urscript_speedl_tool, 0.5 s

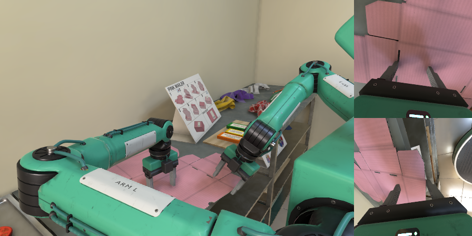R 143 477 700, -43 89 19, 63 44 -64, 71. L -68 486 695, 0 100 0, 76 0 65, 79. Base. Camera 501, -1 33 94, 100 4 0

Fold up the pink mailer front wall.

speedl(in_tool([-0.003, -0.039, -0.042, 0.00, -0.05, 0.02]), a=5) # right
rq_move(93) # right
speedl(in_tool([0.001, 0.000, 0.001, 0.00, 0.00, 0.00]), a=5) # left
rq_move(70) # left
set_base([0.000, 0.000, 0.000])
